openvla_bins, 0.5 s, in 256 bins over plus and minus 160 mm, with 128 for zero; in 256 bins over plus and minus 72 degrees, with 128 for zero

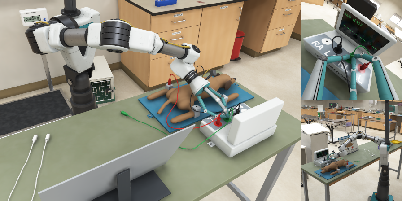R 312 66 1048, 61 76 -22, -70 40 -58, 8, tips 0 -13 197, 10 4 199, 5 5 195. Base. Camera 728, 3 -81 -59

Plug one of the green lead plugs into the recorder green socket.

128 131 129 128 128 128 109 128 128 128 128 128 128 128 128 128 128 128 128
